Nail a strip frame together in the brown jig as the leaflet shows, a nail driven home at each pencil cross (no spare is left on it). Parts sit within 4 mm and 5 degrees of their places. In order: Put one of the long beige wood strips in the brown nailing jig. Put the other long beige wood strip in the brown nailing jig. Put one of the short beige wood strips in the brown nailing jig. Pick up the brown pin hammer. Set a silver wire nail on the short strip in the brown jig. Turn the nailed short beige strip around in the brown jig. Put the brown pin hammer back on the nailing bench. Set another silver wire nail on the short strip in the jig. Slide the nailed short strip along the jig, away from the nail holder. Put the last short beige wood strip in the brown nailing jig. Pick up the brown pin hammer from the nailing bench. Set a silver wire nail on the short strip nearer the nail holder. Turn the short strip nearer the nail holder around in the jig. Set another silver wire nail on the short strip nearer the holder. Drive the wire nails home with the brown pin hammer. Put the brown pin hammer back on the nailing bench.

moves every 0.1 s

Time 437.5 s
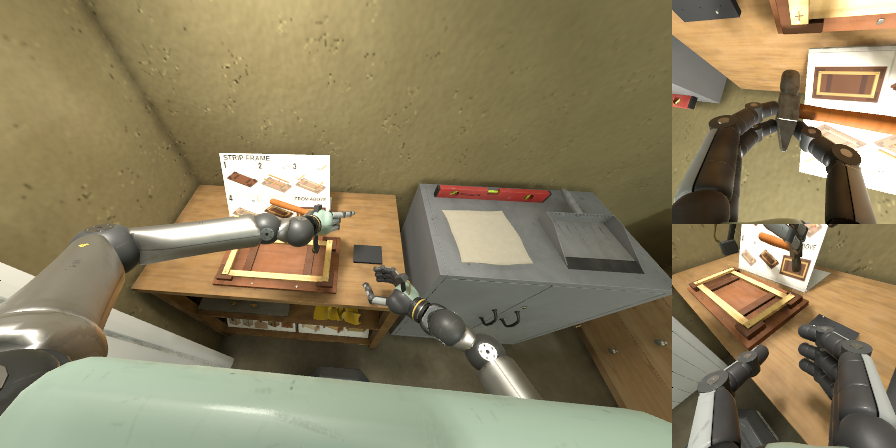C552 R534659320440543568575500566034t500473645i523525646m500524646r477525647e602621199 L500641375530559574405510531014t500517644i523486646m500486646r477422645e400586300 E505552

L494531486
L487579466e503526485
L488560474e505519490
L499493500e500496502
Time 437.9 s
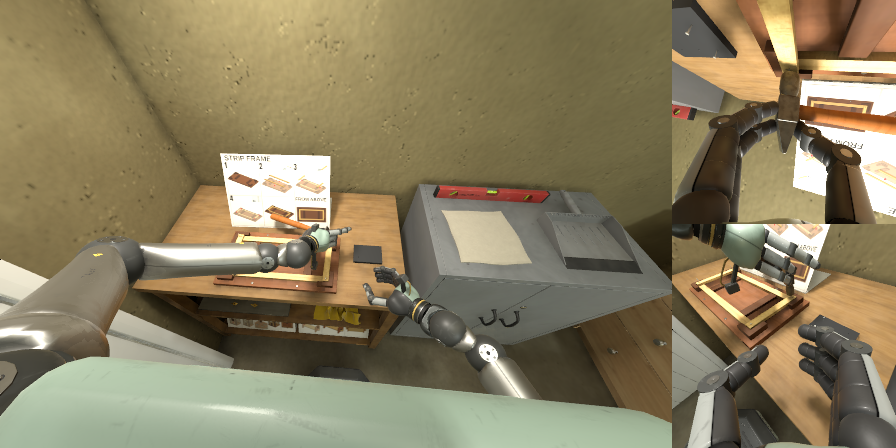C552 R534659321440542568575499566034t500473645i523525646m500524646r477525647e603621201 L497659369531558575405511530014t500517644i523486647m500486646r477422645e400591299 E505552

L508454518e499484510
L514426532e502479516
L505471511e500491506
L492544481e500513491
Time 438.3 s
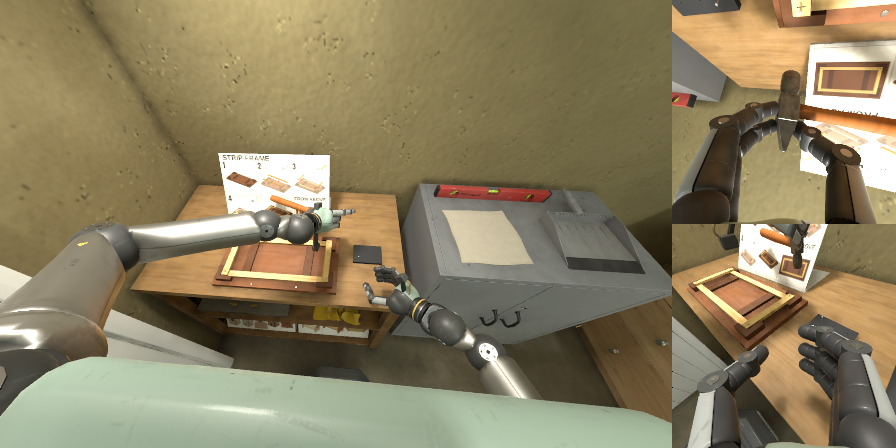C552 R534659320440542568575500566034t500473645i523525646m500524646r477525647e602621198 L499647372530561574405510531014t500517644i523486646m500486646r477422645e399585300 E505552

L485584465e503527484
L489548479
L501485502
L510446523e500482512
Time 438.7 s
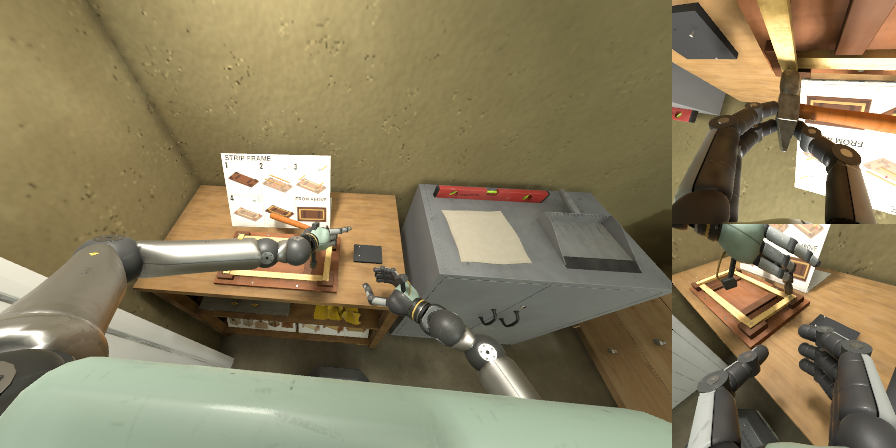C552 R534659321440542568575499566034t500473645i523525646m500524646r477525647e603621201 L498654370530560574405510531014t500517644i523486646m500486646r477422645e400590299 E505552

L513426532e502478516
L506454515e502486510
L501482500
hold
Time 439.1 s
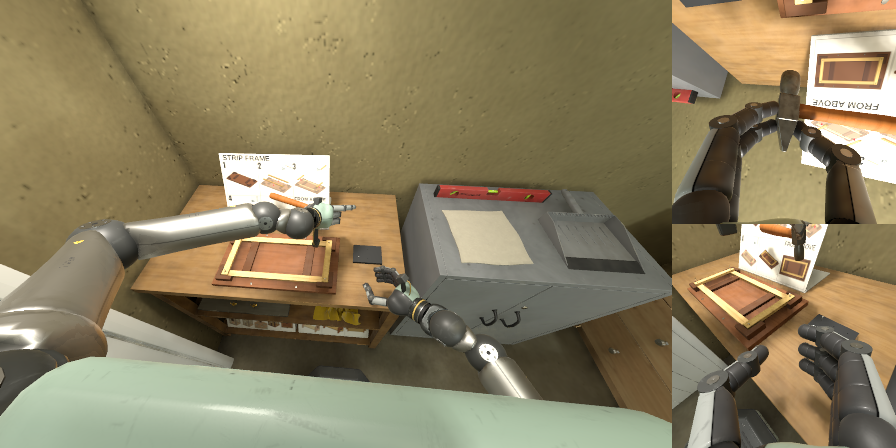C552 R534659320440542568575500566034t500473645i523525646m500524646r477525647e602621199 L499638375530560574405510531014t500517644i523486646m500486646r477422645e399584301 E505552

hold
hold
hold
L502499501
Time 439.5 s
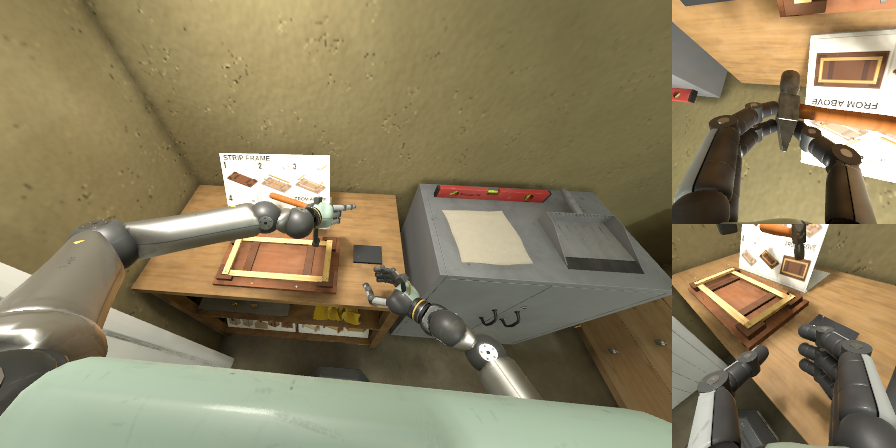C552 R534659320440542568575500566034t500473645i523525646m500524646r477525647e603621199 L500638375530560574405510531014t500517644i523486646m500486646r477422645e400584301 E505552

hold
L500498499
hold
hold
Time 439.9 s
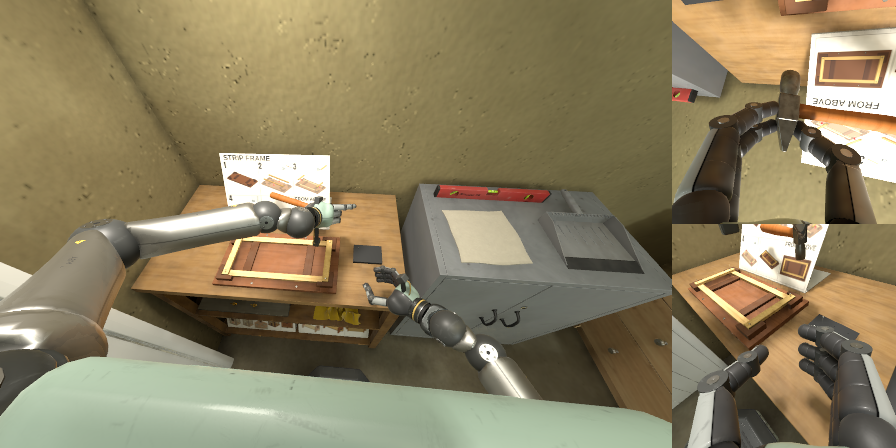C552 R534659320440542568575500566034t500473645i523525646m500524646r477525647e603621199 L500638376530560574405510531014t500517644i523486646m500486646r477422645e400584302 E505552

L496538488501500501500
L491576476502499502500e506523490
L487592470502499503500e513529490
L492540483502499502500
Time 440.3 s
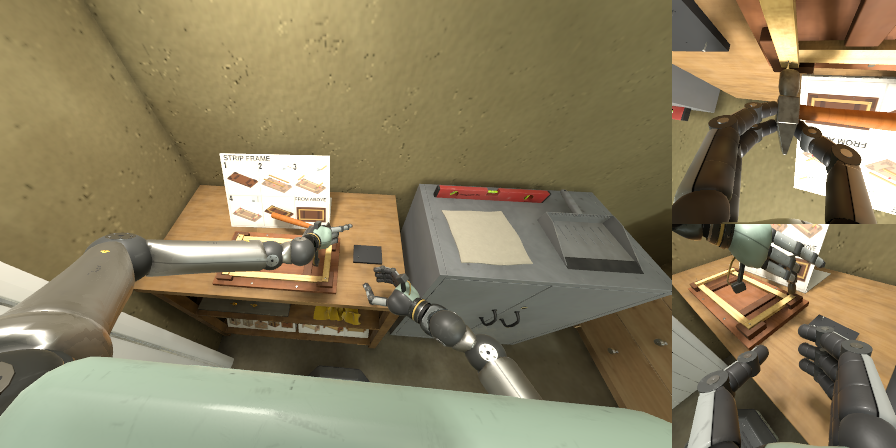C552 R534659320440542568575499566034t500473645i523525646m500524646r477525647e603621200 L498660372528556578405509529014t500518644i523486646m500486646r477422645e403591300 E505552

L498490491498501504500
R500500502 L502501507500500499500
L503504513
hold
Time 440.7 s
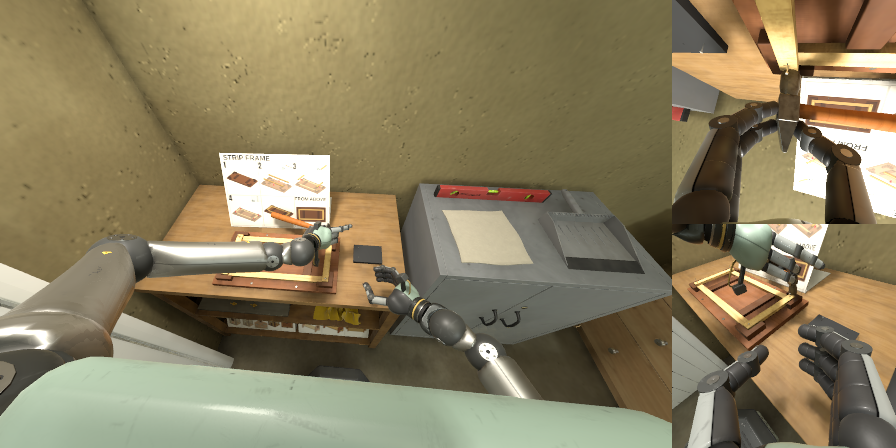C552 R534659320440543568575500566034t500473645i523525646m500524646r477525647e603621199 L498660372529556577405509529014t500517644i523486646m500486646r477422645e403592298 E505552

hold
hold
L500486499500500501500
R500500500 L500475501
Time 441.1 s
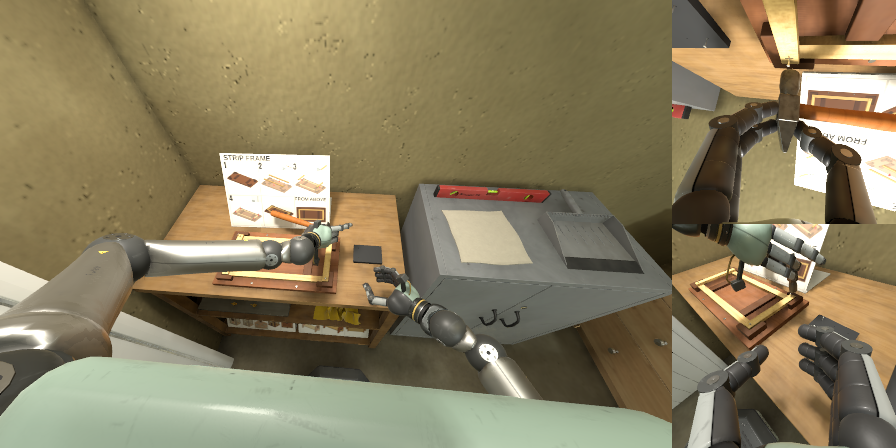C552 R534659320440542568575500566034t500473645i523525646m500524646r477525647e603621199 L498656372528556578405509529014t500517644i523486646m500486646r477422645e402591299 E505552

L501468502499500502500e494487504
L501467500
L502464501500500502500
L501466500499501502500
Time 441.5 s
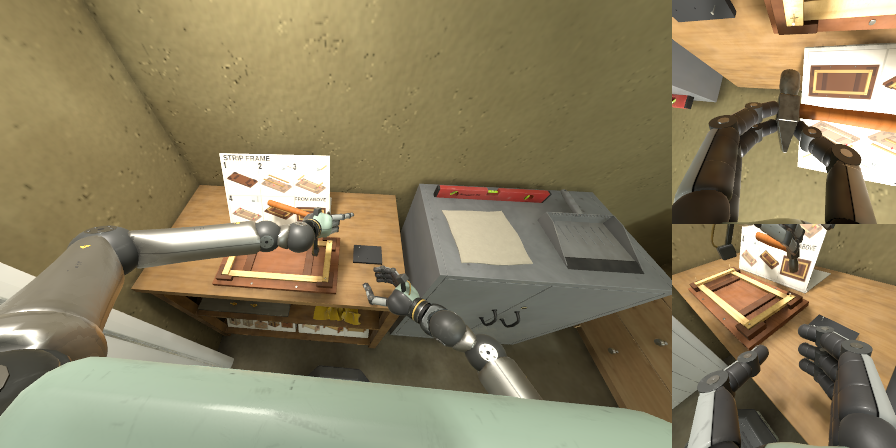C552 R534659320440542568575500566034t500473645i523525646m500524646r477525647e603621199 L498642372527558577405507529014t500517644i523486646m500486646r477422645e399586300 E505552

L501468501
L500474500500500501500
L500485500500500501500
L500494500500500501500
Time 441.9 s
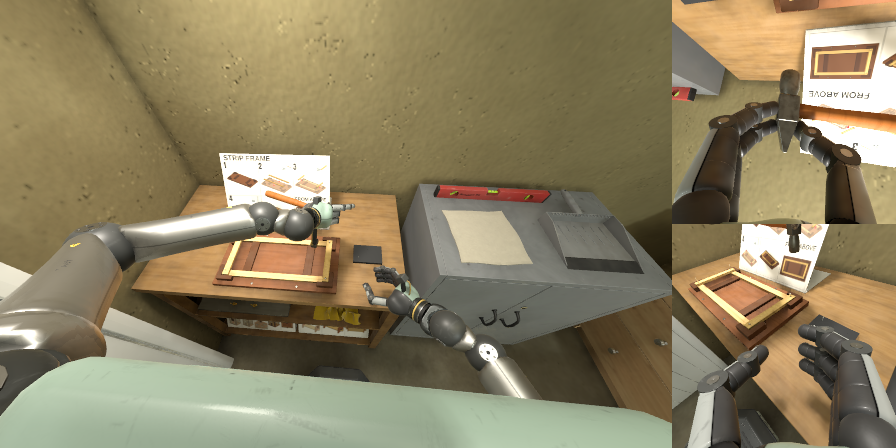C552 R534659320440542568575500566034t500473645i523525646m500524646r477525647e603621199 L498634373527559576405506530014t500517644i523486646m500486646r477422645e399585300 E505552

hold
hold
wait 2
L500499497
L500498496
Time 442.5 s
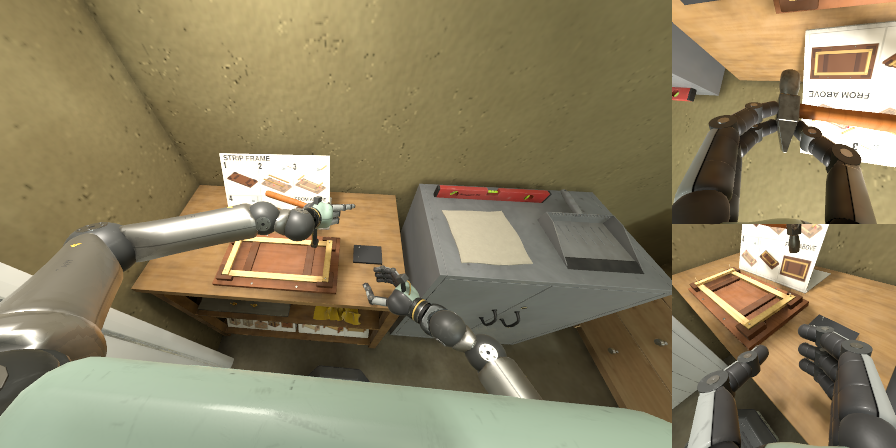C552 R534659320440542568575500566034t500473645i523525646m500524646r477525647e603621199 L498634372527559576405506529014t500517644i523486646m500486646r477422645e399585300 E505552

hold
L500498498
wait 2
L498529493e500503498
L495559487501500500500e502509496
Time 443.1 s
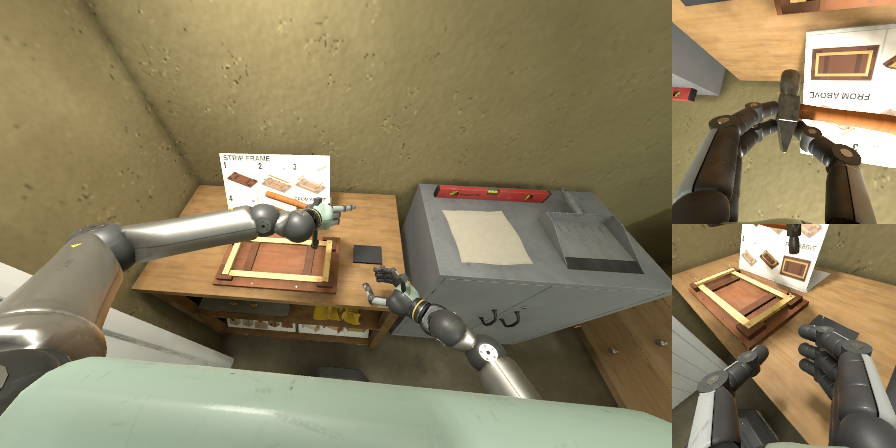C552 R534659320440542568575500566034t500473645i523525646m500524646r477525647e602621199 L498638372527559576405506529014t500517644i523486646m500486646r477422645e399585300 E505552

L492573484i500516493m500517492e508517495
L492571484502500500500e514522496
L496547489502501500500
L501499499i500517494m500516494
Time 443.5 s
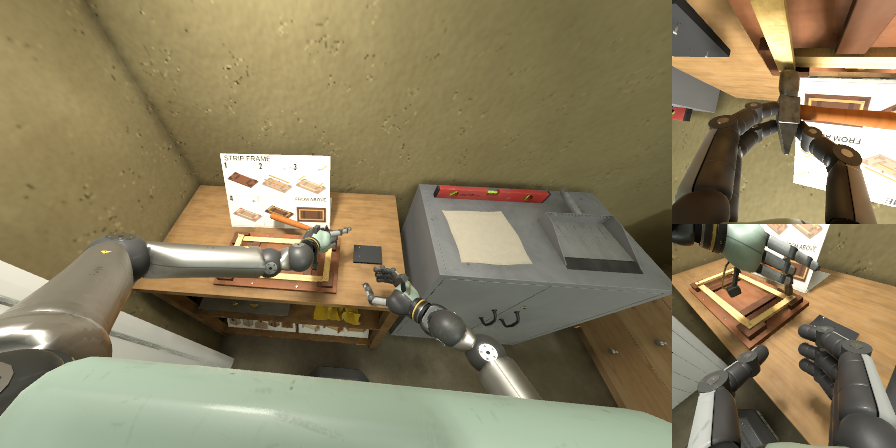C552 R534659320440542568575499566034t500473645i523525646m500524646r477525647e603621201 L497660369528555579405507529014t500518644i523487646m500487645r477422645e402591300 E505552

L507462512
L512429526499500501500e496481509
L506455513e498487506
L496522489e502504498
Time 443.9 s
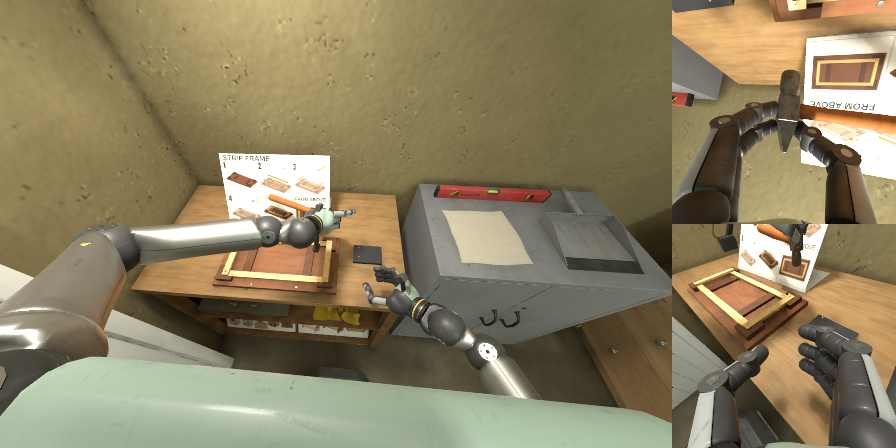C552 R534659320440542568575500566034t500473645i523525646m500524646r477525647e602621198 L499642373527557577405505530014t500517644i523486647m500486646r477422645e400585300 E505552

L490571474i500517492m500517492e508520493
L489574477e513524493
L496521493e505508498
L502476504m500516494e494490503
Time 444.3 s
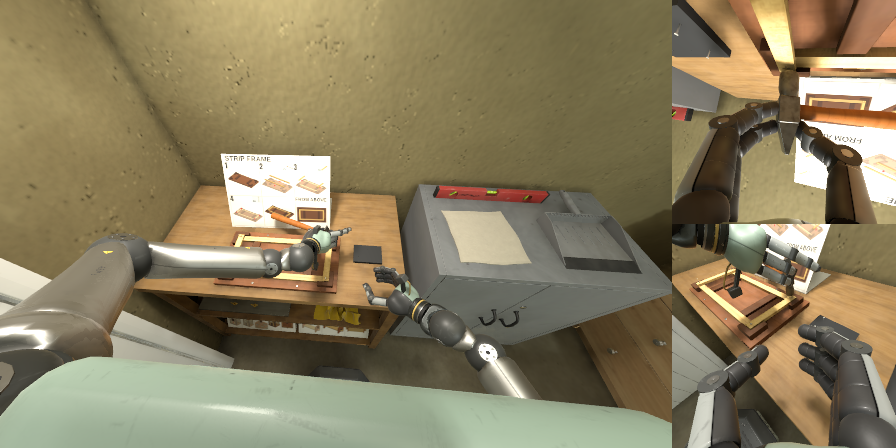C552 R534659321440542568575499566034t500473645i523525646m500524646r477525647e603621201 L497660369528556578405506530014t500518644i523486646m500487645r477422645e402591301 E505552

L509442521e494483508
L509435521
L500495498
L493553480
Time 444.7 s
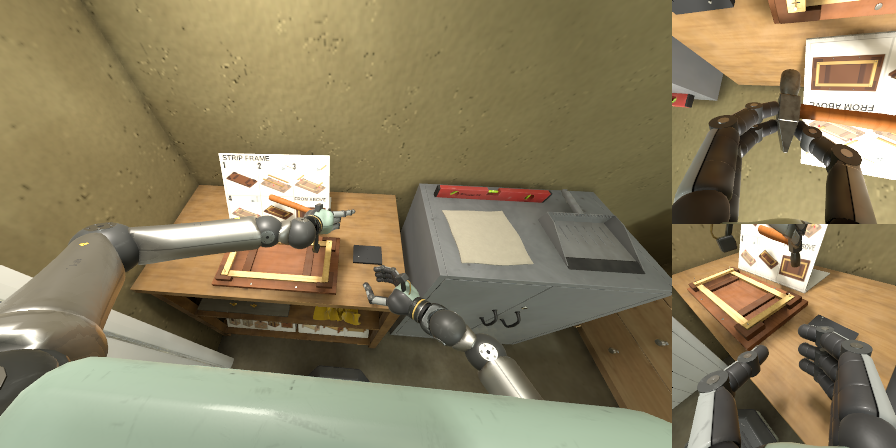C552 R534659320440542568575500566034t500473645i523525646m500524646r477525647e602621198 L499644372527558577405505530014t500518644i523487646m500486646r477422645e400586300 E505552

L489582473e513524493
L492545487
L500491500
L507455515
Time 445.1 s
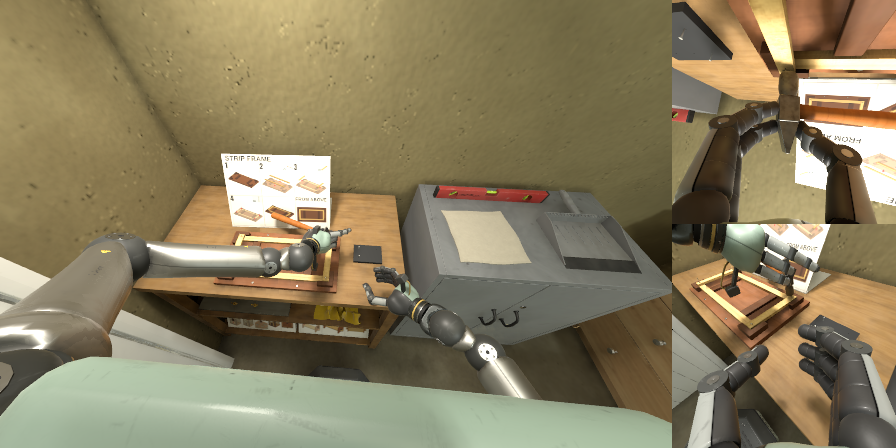C552 R534659321440542568575499566034t500473645i523525646m500524646r477525647e603621201 L497659369527557577405505530014t500518644i523487646m500487645r477422645e402590301 E505552

L511427526e495480509
L503467508
L495534486
L490577474
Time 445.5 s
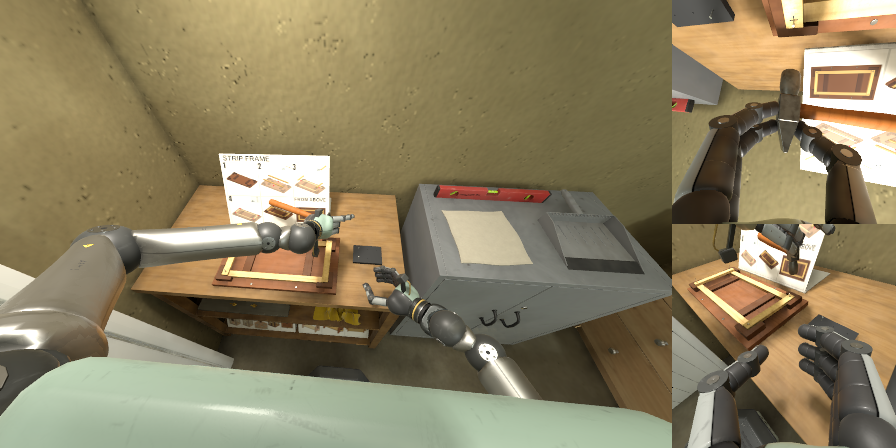C552 R534659320440542568575500566034t500473645i523525646m500524646r477525647e602621199 L498650371527558577405505530014t500518644i523487646m500486646r477422645e400588299 E505552

L490566479e512521495
L497506497e502500502
L503470508e494488504
L510435524e494481508
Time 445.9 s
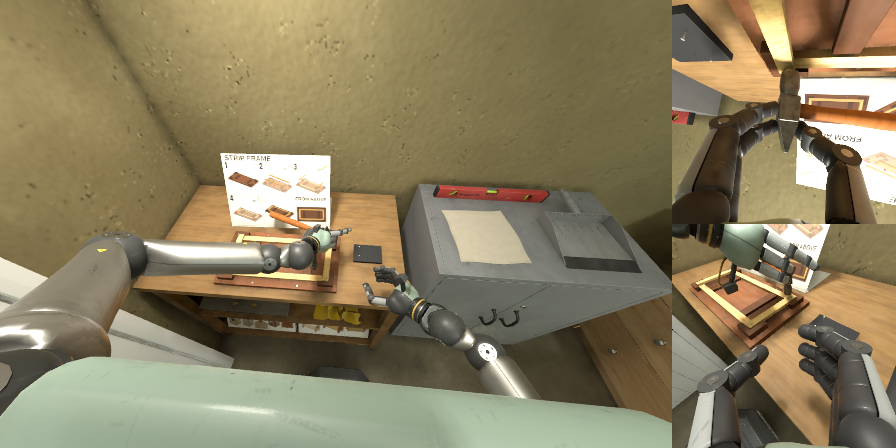C552 R534659321440542568575499566034t500473645i523525646m500524646r477525647e603621201 L497656370527558577405505530014t500518644i523487646m500487646r477422645e401589301 E505552

L508444518e497486506
L498507495e501502499
L492563477e507518494
L488579474e513525492
